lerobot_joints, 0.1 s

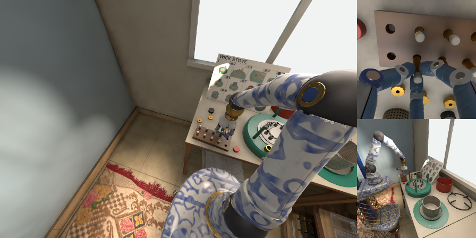R joints 12 25 25 122 -17 37 -35, 426 57 869, 0 0 -100, 51 86 0, 7, tips 0 -11 146, 11 6 146, -9 6 146. Torso joints 499. Base. Camera -4 173 1520, 55 18 -81, 32 -95 0
{"j1.pos": 12.3, "j2.pos": 24.9, "j3.pos": 24.6, "j4.pos": 122.1, "j5.pos": -17.4, "j6.pos": 36.7, "j7.pos": -35.1, "grip.pos": 5, "thumb_x.pos": 0.0, "thumb_y.pos": -10.5, "thumb_z.pos": 146.2, "index_x.pos": 11.2, "index_y.pos": 6.3, "index_z.pos": 146.3, "middle_x.pos": -9.5, "middle_y.pos": 5.7, "middle_z.pos": 146.3, "t1.pos": 499.4, "forward.pos": 0.0, "left.pos": 0.0, "turn_left.pos": 0.0}

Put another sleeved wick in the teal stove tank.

{"j1.pos": 14.7, "j2.pos": 20.2, "j3.pos": 26.7, "j4.pos": 120.5, "j5.pos": -13.6, "j6.pos": 42.4, "j7.pos": -37.5, "grip.pos": 0, "thumb_x.pos": 0.0, "thumb_y.pos": -0.3, "thumb_z.pos": 140.9, "index_x.pos": -1.7, "index_y.pos": -0.7, "index_z.pos": 138.6, "middle_x.pos": 3.0, "middle_y.pos": -1.3, "middle_z.pos": 138.6, "t1.pos": 499.4, "forward.pos": 0.0, "left.pos": 0.3, "turn_left.pos": 0.0}
